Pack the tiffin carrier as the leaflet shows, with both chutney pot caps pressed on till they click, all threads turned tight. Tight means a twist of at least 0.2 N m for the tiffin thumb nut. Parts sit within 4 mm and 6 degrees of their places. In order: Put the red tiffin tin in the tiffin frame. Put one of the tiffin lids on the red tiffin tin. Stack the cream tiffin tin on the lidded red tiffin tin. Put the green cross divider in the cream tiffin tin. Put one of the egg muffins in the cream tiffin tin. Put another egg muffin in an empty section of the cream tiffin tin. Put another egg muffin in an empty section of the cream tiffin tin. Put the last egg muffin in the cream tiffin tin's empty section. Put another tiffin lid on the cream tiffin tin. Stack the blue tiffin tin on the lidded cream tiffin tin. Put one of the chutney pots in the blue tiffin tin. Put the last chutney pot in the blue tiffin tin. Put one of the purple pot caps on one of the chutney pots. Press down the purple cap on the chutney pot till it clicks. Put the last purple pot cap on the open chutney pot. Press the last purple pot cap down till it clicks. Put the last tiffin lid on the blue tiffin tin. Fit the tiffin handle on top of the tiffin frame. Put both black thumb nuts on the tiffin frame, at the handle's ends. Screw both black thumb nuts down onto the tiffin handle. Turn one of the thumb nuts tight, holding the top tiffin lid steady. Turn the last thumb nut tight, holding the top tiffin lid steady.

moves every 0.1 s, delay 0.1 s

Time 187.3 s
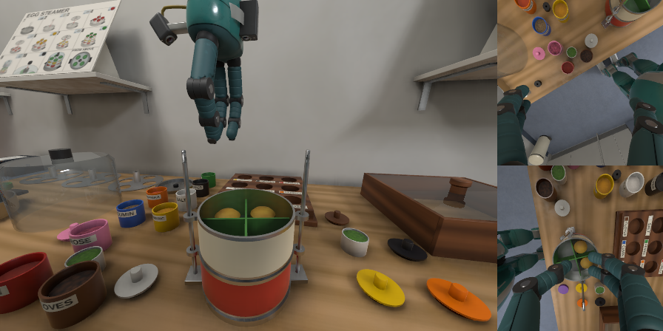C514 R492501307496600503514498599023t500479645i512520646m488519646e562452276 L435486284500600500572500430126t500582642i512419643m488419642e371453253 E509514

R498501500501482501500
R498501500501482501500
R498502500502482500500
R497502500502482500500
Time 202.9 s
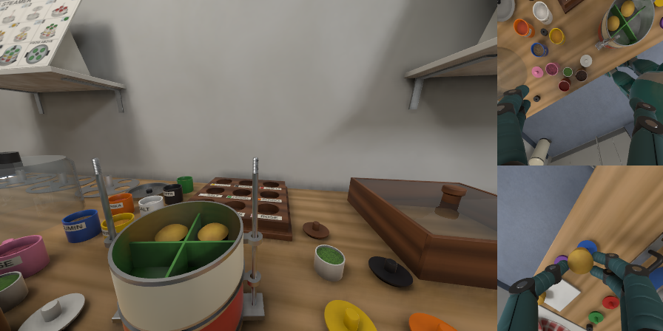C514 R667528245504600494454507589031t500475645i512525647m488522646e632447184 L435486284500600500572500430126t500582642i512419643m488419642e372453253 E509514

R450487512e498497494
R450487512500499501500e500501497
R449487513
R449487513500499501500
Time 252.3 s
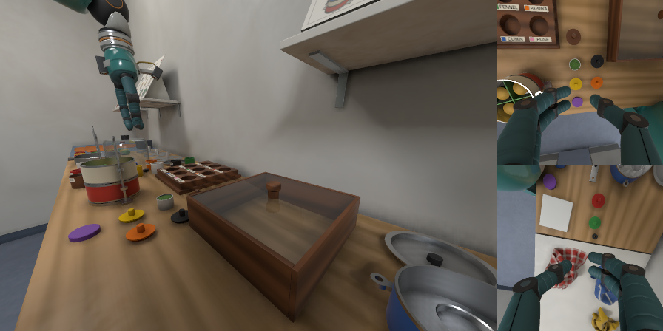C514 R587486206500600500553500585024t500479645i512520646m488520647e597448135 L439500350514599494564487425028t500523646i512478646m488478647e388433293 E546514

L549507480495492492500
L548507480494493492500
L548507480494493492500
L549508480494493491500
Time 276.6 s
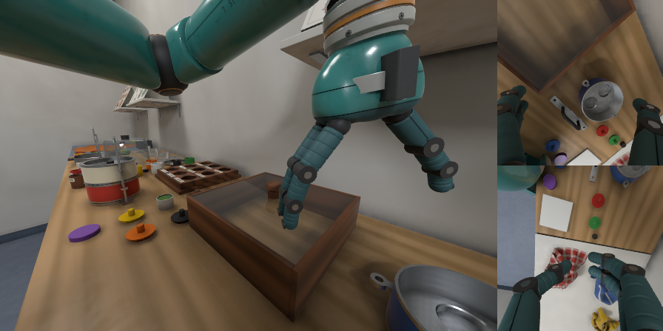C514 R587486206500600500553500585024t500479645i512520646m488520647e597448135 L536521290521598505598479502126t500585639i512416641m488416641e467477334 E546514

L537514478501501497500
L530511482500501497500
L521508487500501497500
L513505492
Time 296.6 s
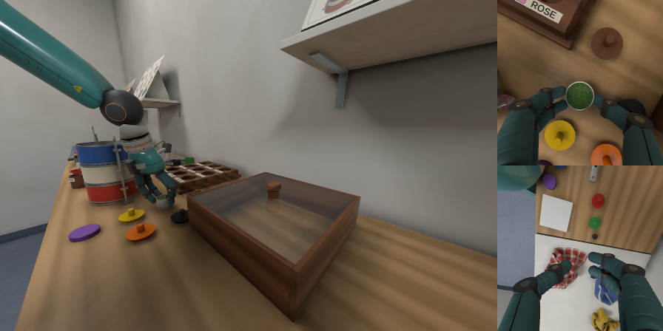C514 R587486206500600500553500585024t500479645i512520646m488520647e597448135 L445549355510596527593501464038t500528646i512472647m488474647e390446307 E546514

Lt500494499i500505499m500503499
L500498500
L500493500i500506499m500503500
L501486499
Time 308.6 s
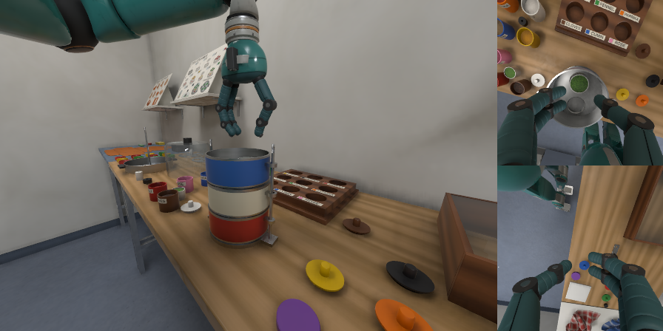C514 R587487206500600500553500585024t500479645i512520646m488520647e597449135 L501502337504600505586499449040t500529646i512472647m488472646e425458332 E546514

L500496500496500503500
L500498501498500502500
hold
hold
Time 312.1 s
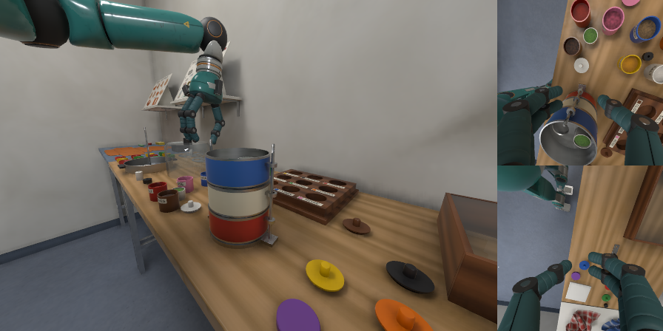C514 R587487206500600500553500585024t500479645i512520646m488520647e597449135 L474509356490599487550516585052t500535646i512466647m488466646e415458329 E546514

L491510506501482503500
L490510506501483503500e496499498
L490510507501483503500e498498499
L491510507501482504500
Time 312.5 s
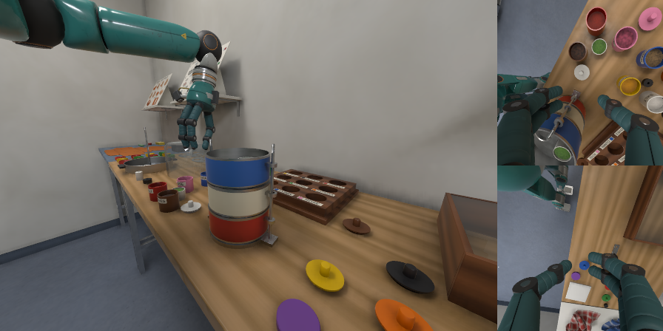C514 R587487206500600500553500585024t500479645i512520646m488520647e597448135 L470513359489598485524517595052t500535646i512466647m488466646e414458328 E546514

L491511507501482504500
L491511507501483503500
L491512506501483504500
L490512506501483504500
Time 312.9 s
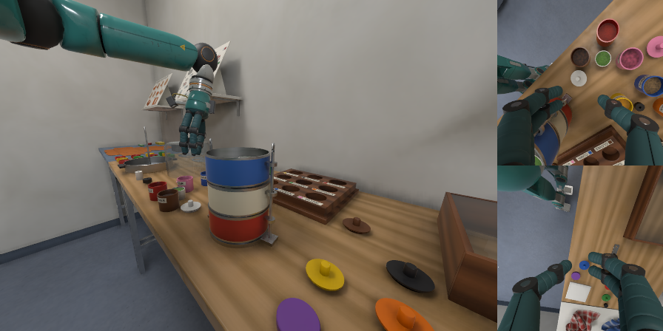C514 R587486206500600500553500585024t500479645i512520646m488520647e597448135 L466518362488598483497517599052t500535646i512466646m488466646e413459328 E546514

L491512506501483504500
L491512507501482504500
L491512507501482504500
L491512506501483504500
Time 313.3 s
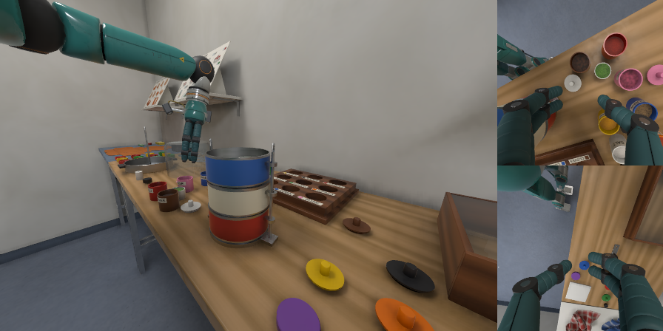C514 R587486206500600500553500585024t500479645i512520646m488520647e597448135 L462523365487597481469515594052t500535646i512466646m488466646e413460328 E546514

L491513506501483504500
L491513507502483505500
L491513507502483505500
L492513506501483504500
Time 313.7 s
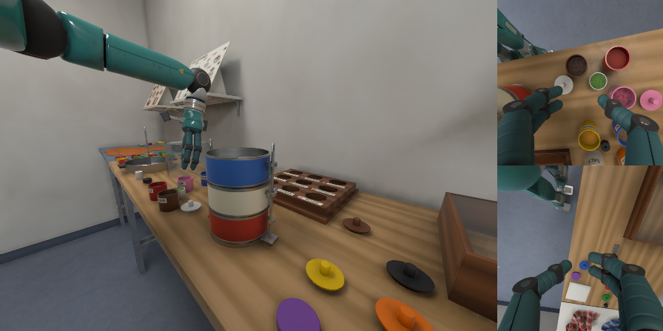C514 R587486206500600500553500585024t500479645i512520646m488520647e597448135 L458529368486597479445510583052t500535646i512466646m488466646e413462329 E546514

L492513506501483504500
L491513506502483505500
L491512506502484505500
L493510506501486504500
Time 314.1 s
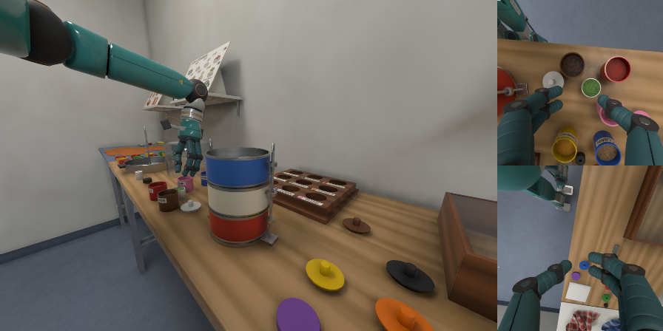C514 R587486206500600500553500585024t500479645i512520646m488520647e597448135 L454535371486596477425505566052t500535646i512466646m488466646e414464329 E546514

L494509505501489503500
L496507503501492503500
L497504501501495502500
L498501500500498501500
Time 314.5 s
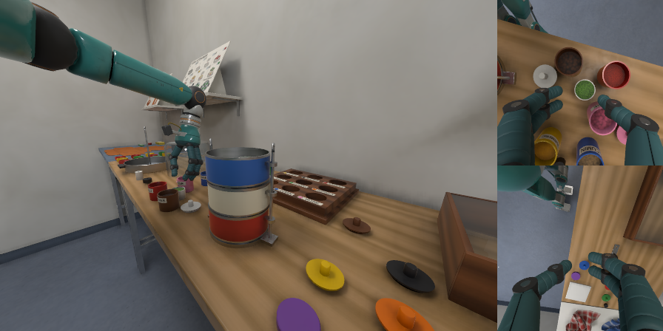C514 R587486206500600500553500585024t500479645i512520646m488520647e597448135 L452538373485596476415500553052t500535646i512466646m488466646e415466330 E546514

L499500500500499500500
hold
hold
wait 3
L499504501
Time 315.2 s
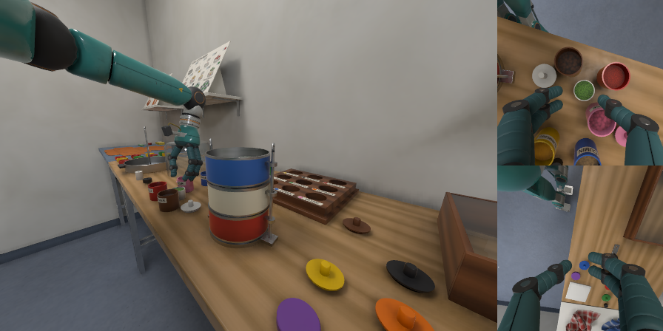C514 R587486206500600500553500585024t500479645i512520646m488520647e597448135 L451538373485596475415500552052t500535646i512466646m488466646e415466330 E546514

L497509501
L496515502
L496519502
L497518501
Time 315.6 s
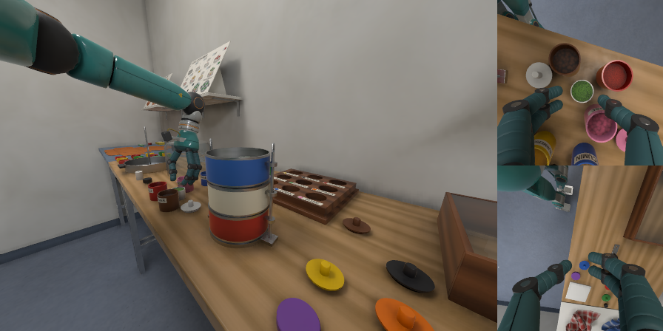C514 R587486206500600500553500585024t500479645i512520646m488520647e597448135 L450543373485596475415500552052t500535646i512466647m488466646e415468330 E546514

L499514500
L500511500
L500508500500500500500
L500504500
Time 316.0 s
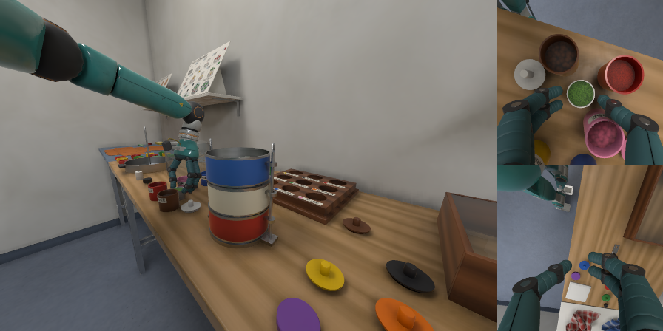C514 R587486206500600500553500585024t500479645i512520646m488520647e597448135 L450549373485596475415500552052t500535646i512466646m488466646e416470331 E546514

hold
hold
Lt500496500i500504500m500504500
Lt500495500i500505500
Lt500495500i500505500m500504500
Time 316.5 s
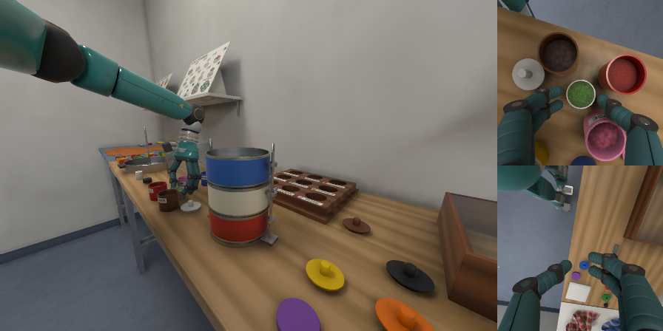C514 R587486206500600500553500585024t500479645i512520646m488520647e597448135 L450550373485596475415500552048t500533646i512468647m488468646e416471331 E546514

Lt500495500i500505500m500504500
Lt500495500i500505500m500504500
Lt500496500i500504500m500504500
Lt500499500i500501500m500500501
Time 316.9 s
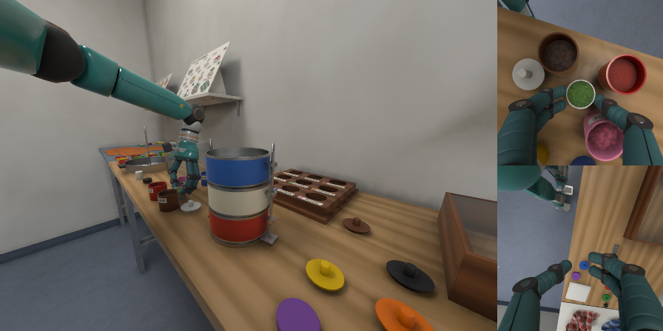C514 R587486206500600500553500585024t500479645i512520646m488520647e597448135 L450549373485596475415500552038t500528646i512473647m488473646e416471331 E546514

Lt500496499i500503499m500501500
L500499500t500494498i500505498m500502499
L500495500t500493498i500506499m500504499
L500490500
L501484500t500495499
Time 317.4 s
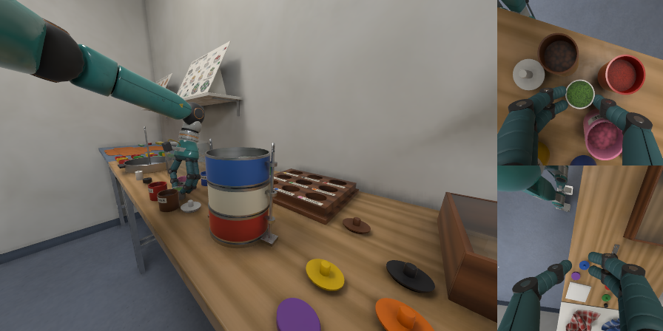C514 R587486206500600500553500585024t500479645i512520646m488520647e597448135 L450549373485596475415500552035t500526645i512473646m488475646e416470331 E546514

L502477499i500508498
L502467497
L504460494
L506455489e495480495
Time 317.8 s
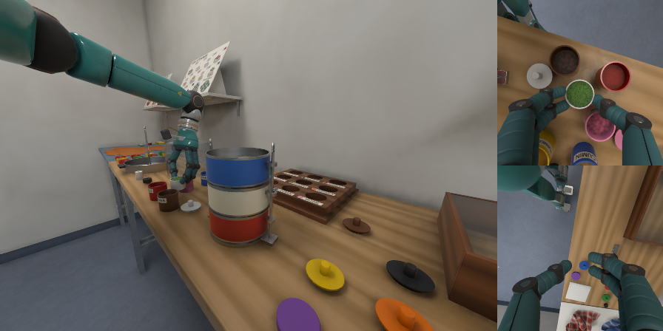C514 R587486206500600500553500585024t500479645i512520646m488520647e597448135 L450539373485596475415500552034t500526645i512472647m488477646e414466330 E546514

L509454483
L512456477
L516461472
L519464469
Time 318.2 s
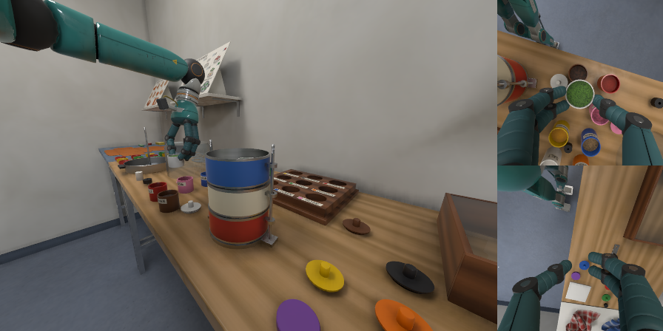C514 R587487206500600500553500585024t500479645i512520646m488520647e597449135 L454519366485596476415500552034t500526645i512473647m488477646e411459327 E546514

L522468466
L525473465
L529477465
L534483466
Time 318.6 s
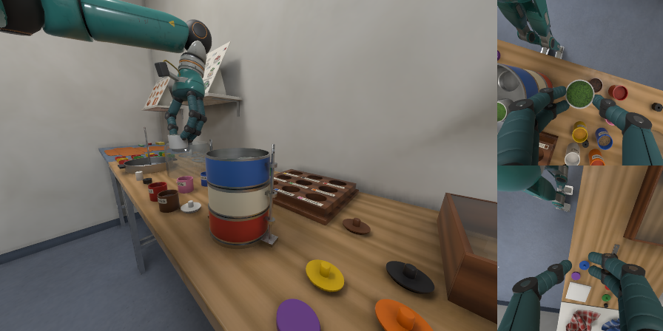C514 R587487206500600500553500585024t500479645i512520646m488520647e597449135 L463505351485596476415500552034t500526645i512473647m488477646e410455325 E546514

L538490469
L541497472
L542503475e530502512
L538507480
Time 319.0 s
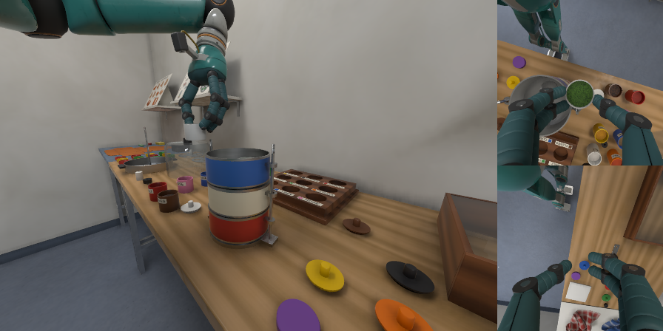C514 R587487206500600500553500585024t500479645i512520646m488520647e597449135 L479500337485596475415500552034t500526645i512473647m488477646e418455329 E546514

L531507486
L521506491
L513505494
L506502497
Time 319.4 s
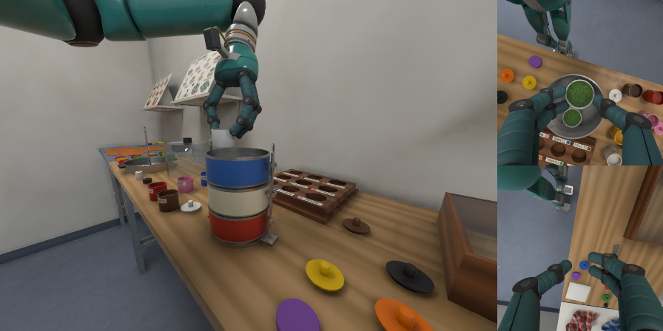C514 R587487206500600500553500585024t500479645i512520646m488520647e597448135 L493503330485596475415500552034t500526645i512473647m488477646e429456333 E546514

hold
hold
hold
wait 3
L499503501501499500500
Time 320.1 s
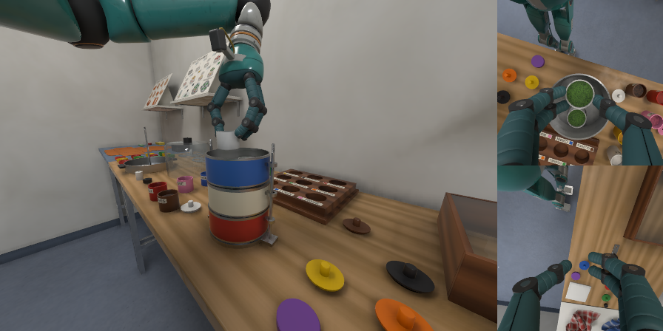C514 R587487206500600500553500585024t500479645i512520646m488520647e597448135 L495503329485596475415501552034t500526645i512473647m488477646e430457333 E546514

L498507501502499499500
L498513501
L499518500
L500522500
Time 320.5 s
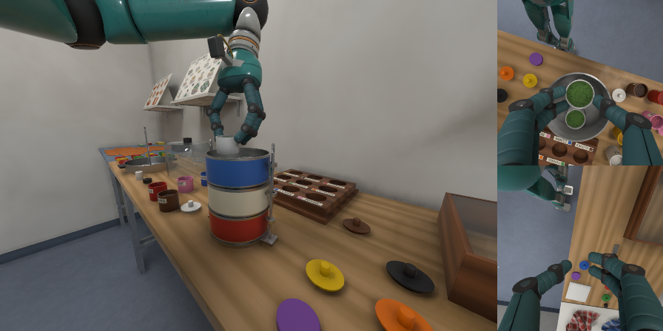C514 R587487206500600500553500585024t500479645i512520646m488520647e597448135 L494507329486596476414500551034t500526645i512473647m488477646e429457333 E546514

L500522500
L500517500
L500511500
L500508500
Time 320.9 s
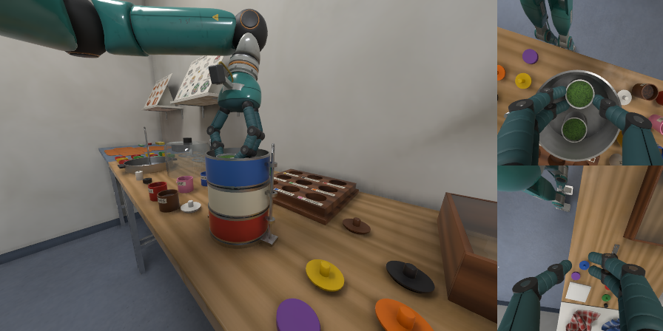C514 R587487206500600500553500585024t500479645i512520646m488520647e597448135 L494515329486596476414500551034t500526645i512473647m488477646e428460333 E546514

L500507500
L500506500
L500505500
L500503500
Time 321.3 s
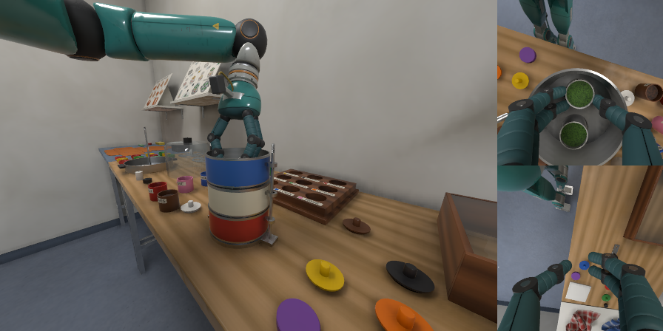C514 R587487206500600500553500585024t500479645i512520646m488520647e597448135 L494519329486596476414501551034t500526645i512473647m488477646e428461334 E546514

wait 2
L499502500t500498500i500504500
Lt500499500i500500501
Lt500502500i500498500m500498500
Lt500502500m500497500
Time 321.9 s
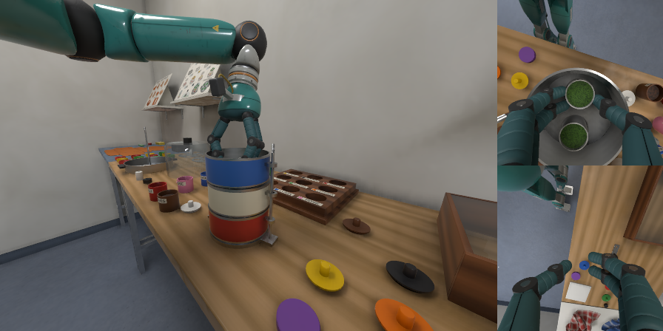C514 R587487206500600500553500585024t500479645i512520646m488520647e597448135 L494519329486596476414501551035t500526645i512472647m488477646e428462334 E546514

Li500499499
hold
L500498500
L500493500i500501500
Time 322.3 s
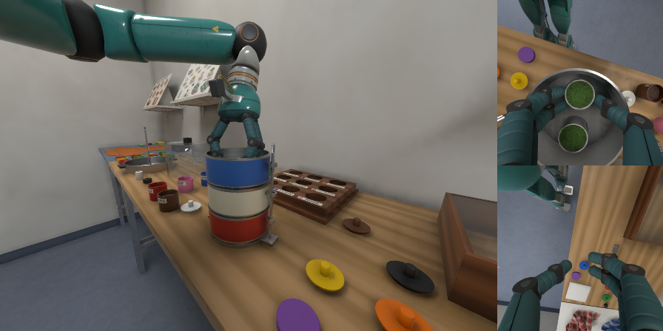C514 R587487206500600500553500585024t500479645i512520646m488520647e597448135 L494519329486596476414501551039t500528645i512471646m488474646e428462334 E546514

L501486500t500501500m500499500
L501480500m500498501
L500477500502500499500
L500477500505500497500
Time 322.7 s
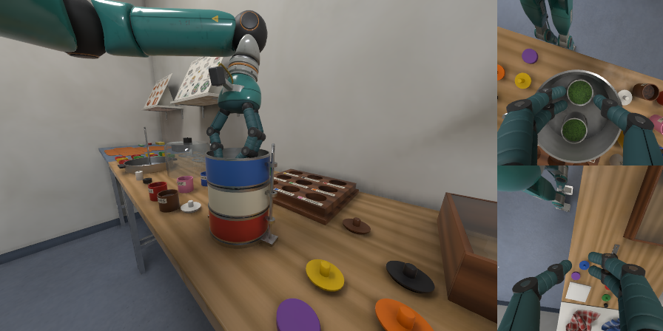C514 R587487206500600500553500585024t500479645i512520646m488520647e597448135 L494514329486596476414500551039t500529645i512471646m488473646e428460333 E546514

L499479499508500496500m500499500
L499482499510500495500
L500486499511500494500
L500489499510500494500
